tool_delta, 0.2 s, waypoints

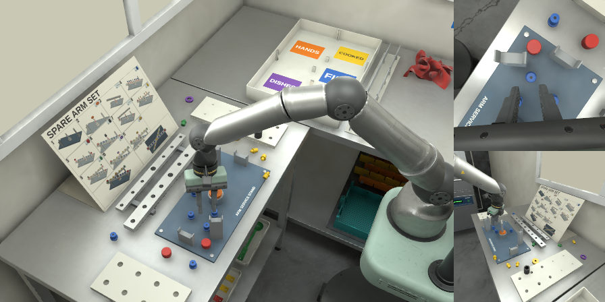R -53 1009 723, 2 95 -31, -98 -4 -18, 28. Camera 1089, 0 73 68, 100 0 0

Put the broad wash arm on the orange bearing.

R509506522507495491500
